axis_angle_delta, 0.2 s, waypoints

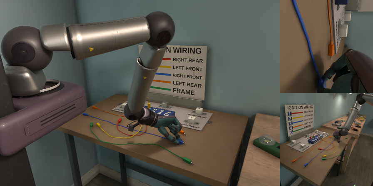R 462 -276 13, -11 -73 -67, 99 -14 0, 4, tips 15 32 125, 16 57 127, 6 44 74, -10 40 66, -22 39 60. Base. Camera -294 -489 503, 84 43 -33, 44 -90 -5

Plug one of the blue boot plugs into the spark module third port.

position: 0.0 0.0 0.0; gripper: 0.0; thumb: 0.1 1.0 -0.4; index: 0.2 -1.1 -0.5; middle: 0.0 0.0 -0.3; ring: 0.0 0.0 -0.3; little: 0.1 0.0 -0.3
